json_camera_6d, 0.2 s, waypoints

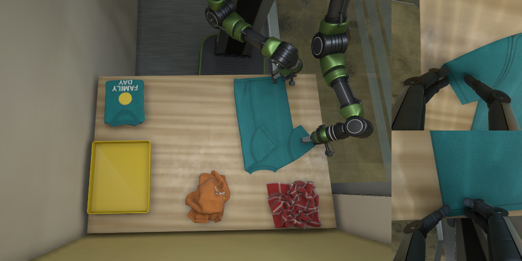R 396 -241 1160, -4 23 97, -100 8 -6, 24, tips 0 -21 146, 12 20 147, -12 20 147. L 508 46 1096, 1 22 97, -100 9 -1, 26, tips 0 22 146, 12 -21 146, -12 -21 147. Base. Camera 1093, 1 -22 -97
{"right": {"position": [0.396, -0.241, 1.160], "rotation": [0.091, 0.970, -0.225, -0.995, 0.079, -0.061], "gripper": 0.024, "thumb": [0.000, -0.021, 0.146], "index": [0.012, 0.020, 0.147], "middle": [-0.012, 0.020, 0.147]}, "left": {"position": [0.508, 0.046, 1.096], "rotation": [0.090, 0.971, -0.223, -0.996, 0.089, -0.013], "gripper": 0.026, "thumb": [0.000, 0.022, 0.146], "index": [0.012, -0.021, 0.146], "middle": [-0.012, -0.021, 0.147]}, "base": [0.000, 0.000, 0.000]}

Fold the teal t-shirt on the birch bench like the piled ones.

{"right": {"position": [0.396, -0.240, 1.164], "rotation": [0.091, 0.970, -0.225, -0.995, 0.079, -0.061], "gripper": 0.024, "thumb": [0.000, -0.021, 0.146], "index": [0.012, 0.020, 0.147], "middle": [-0.012, 0.020, 0.147]}, "left": {"position": [0.508, 0.047, 1.098], "rotation": [0.089, 0.971, -0.223, -0.996, 0.089, -0.013], "gripper": 0.026, "thumb": [0.000, 0.023, 0.145], "index": [0.012, -0.021, 0.146], "middle": [-0.012, -0.021, 0.147]}, "base": [0.000, 0.000, 0.000]}
